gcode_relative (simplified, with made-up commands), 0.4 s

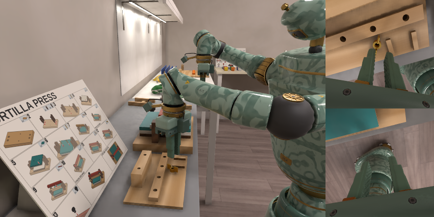R 393 -281 179, 1 0 -100, -31 -95 -1, 30. L 600 60 71, -1 -1 -100, -77 -64 1, 16. Base. Camera 743 675 397, -17 -94 -29, -98 18 -1

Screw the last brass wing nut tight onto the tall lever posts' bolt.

T2 G91 G1 X2.3 Y3.1 Z-31.2 A0.8 B-0.1 C0.8 S16.0
